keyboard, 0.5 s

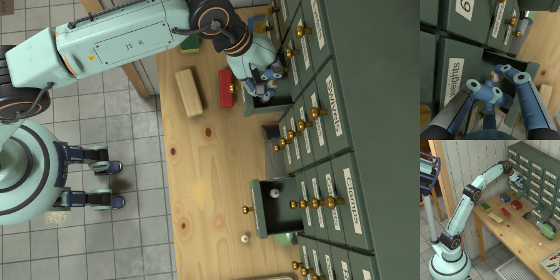R 136 710 264, 56 80 -20, -79 59 15, 28, tips 0 29 102, 17 8 150, -17 8 150. Camera 1128, 0 98 19, 100 0 0

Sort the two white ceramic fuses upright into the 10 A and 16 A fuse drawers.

> d21 f28 s4 i4 e2 l3 x15
